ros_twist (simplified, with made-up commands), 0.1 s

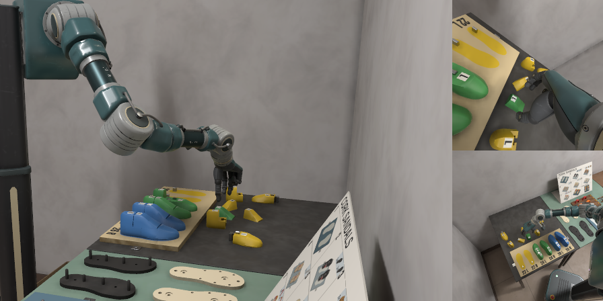R 486 -243 77, 0 0 -100, 78 63 0, 63, tips 15 8 124, 24 85 125, 6 86 125, -10 40 66, -22 39 59. Base. Camera -245 -1389 511, 53 82 -21, 85 -53 4

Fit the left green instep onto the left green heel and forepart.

twist: {linear: {x: 0.009, y: -0.005, z: -0.110}, angular: {x: 0.00, y: 0.00, z: 0.00}}
gripper: {position: 0.054}
thumb: {thumb_x: 0.000, thumb_y: 0.020, thumb_z: 0.000}
index: {index_x: 0.000, index_y: -0.020, index_z: 0.000}
middle: {middle_x: 0.000, middle_y: -0.020, middle_z: 0.000}
ring: {ring_x: 0.000, ring_y: 0.000, ring_z: 0.000}
little: {little_x: 0.000, little_y: 0.000, little_z: 0.000}
cmd_vel: {linear: {x: 0.000, y: 0.000}, angular: {z: 0.00}}
